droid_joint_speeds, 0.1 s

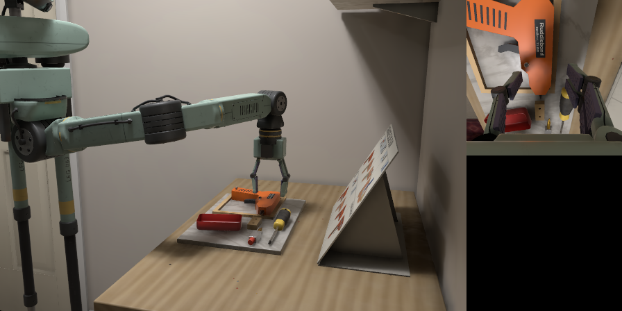R joints -7 100 -90 77 -81 92 -24, 647 430 80, 0 0 -100, 95 31 0, 70. Torso joints 608. Camera 1294 -687 449, -56 80 -21, 82 57 0

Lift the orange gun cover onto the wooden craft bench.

[-0.13, -0.09, -0.09, 0.03, -0.08, -0.11, 0.15, 0.41, 0.001]
